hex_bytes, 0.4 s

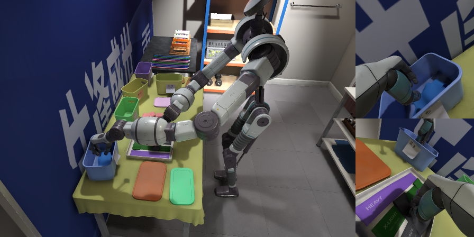R -123 1095 1103, 0 100 0, -99 0 -17, 0, tips 21 43 153, 30 61 154, 6 60 154. L -413 1004 929, -11 99 1, 98 11 -14, 23, tips 22 -36 154, 30 -79 155, 6 -79 155. Base. Camera 1125, 2 63 78, 100 -2 0

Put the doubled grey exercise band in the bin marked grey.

803805447800800800FF380080080080080080080080080089B8114957E68167FDCF5800800800800800800800800800800800800
